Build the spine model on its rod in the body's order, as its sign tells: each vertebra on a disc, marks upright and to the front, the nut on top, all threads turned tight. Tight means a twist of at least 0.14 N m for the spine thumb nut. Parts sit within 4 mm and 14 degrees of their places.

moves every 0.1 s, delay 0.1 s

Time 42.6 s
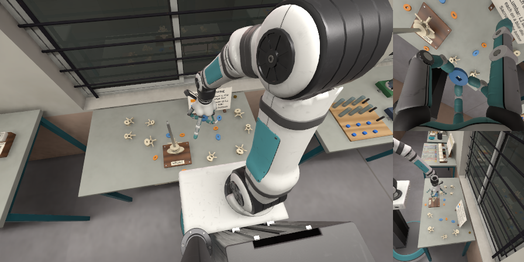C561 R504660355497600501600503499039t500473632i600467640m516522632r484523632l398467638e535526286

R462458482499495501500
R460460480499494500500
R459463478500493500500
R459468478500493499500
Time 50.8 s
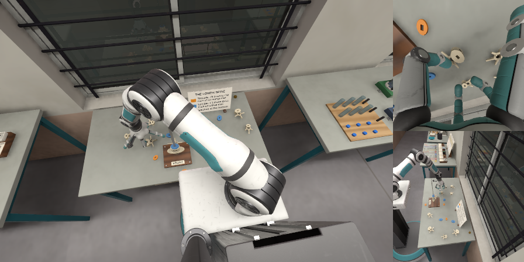C561 R422718358497600508458492591054t500466636i613464629m520528636r480528636l387463629e477576316

R502516503493473496500
R501522502495482497500
R501521500498492499500
R501512499
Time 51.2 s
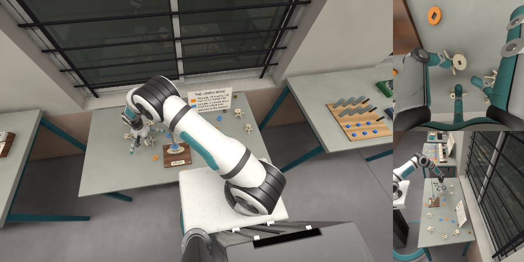C561 R423727359501600499435501576054t500466636i613464629m520528636r480528636l387463629e475586320

hold
hold
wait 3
R501498499
hold
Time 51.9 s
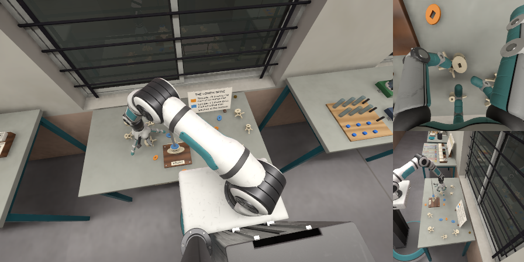C561 R423728359500600500435500576054t500466636i613464629m520528636r480528636l387463629e475586320

hold
R501507499500501500500
R501515499
R501520499500501500500
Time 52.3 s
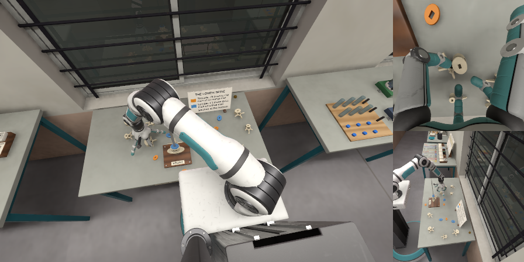C561 R423731359500600500435501576054t500466636i613464629m520528636r480528636l387463629e474589321

R500520499
R501518498501501500500
R501513499
R501507499
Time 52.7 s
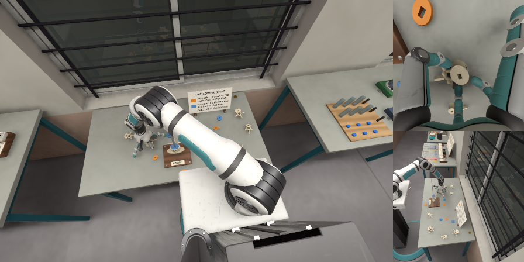C561 R423739359501600500437500577054t500466636i613464629m520528636r480528636l387463629e473596321

R501501500500500501500
hold
hold
Rt500502498m499498498r501499498
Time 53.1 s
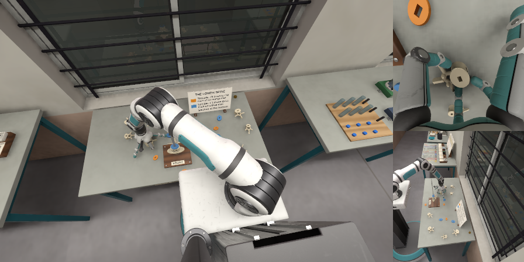C561 R423740359500600500437500577053t500466636i613464629m520528635r480528636l387463629e473596321

Rt500505496m497495497r503496497
R501499499t500508497m495493498r505493497
Rt500510498m494491498r506491498
Rm497495499r504494499
Rt500495501m499499498r501499498
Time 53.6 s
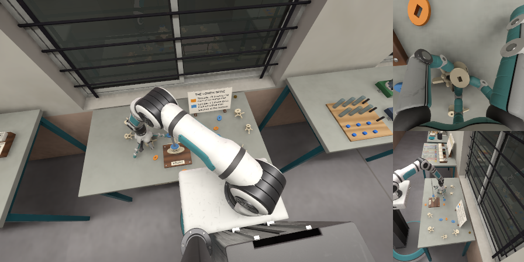C561 R423740359500600500437500577040t500472634i613464629m516523634r483523634l387463629e473596321

Rt500498499i497501503m498497497r502498497l504501503
Rt500501497i494502505m497496496r503497496l506502505
R501497499t500504498m497497498r503498498l506502505
R501485499t500506496i494502505m495495498r504496498l506502505
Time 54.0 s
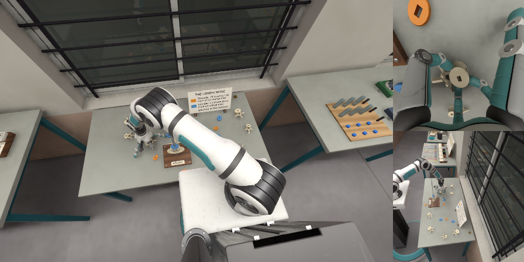C561 R423740359500600500437500577040t500470633i608465633m516521632r484522632l392465633e473596321

R500471500500499500500t500506496i494502505r504496499l506502505
R500457500500496500500i494502505l506502505
R501448499500492500500i494502504l506502504
R501441499500488500500i494502504r505495497l506502504
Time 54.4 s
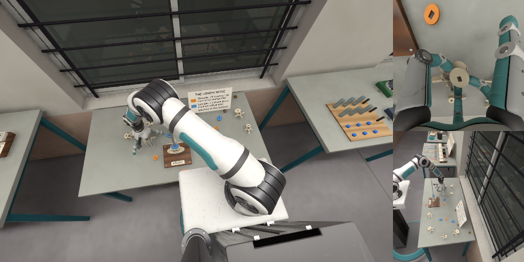C561 R423723359500600500432500573040t500471633i601467639m516521633r483521633l399467639e476582319

R501439499500485500500i494502504l506502504
R501438499500482499500i494502504l507502504
R503438499500480499500
R507438498500479500500
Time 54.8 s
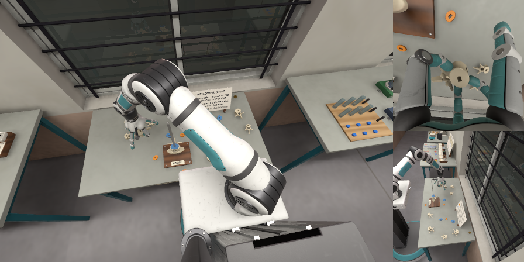C561 R423696359500600501415500553040t500470633i594470643m516521633r483521633l407469643e484564313

R512439496499478500500i499500500m496495497r505496497l503502502
R518441493499478499500
R524443491500478499500
R530446489500478500500i498501501l501500500
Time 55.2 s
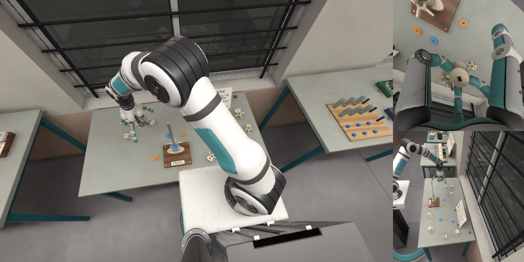C561 R430670356500600500402500521040t500470633i593470643m516521633r483521633l409471645e496547306

R534449487500478500500
R538453485500479499500
R541456485500479499500i498500501l501500500
R543457484499479499500
